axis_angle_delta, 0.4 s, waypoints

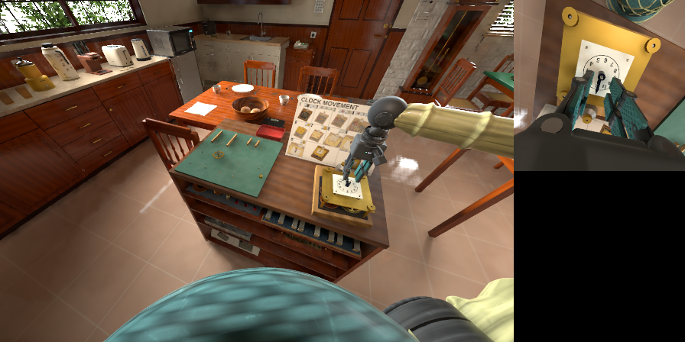R 519 -404 153, -1 1 -100, 40 92 0, 29. Base. Camera 130 -11 604, 70 -8 -71, -11 -99 0

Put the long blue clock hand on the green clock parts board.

position: 0.0 0.0 -2.6; rotation: -0.47 -0.18 0.87 0.5
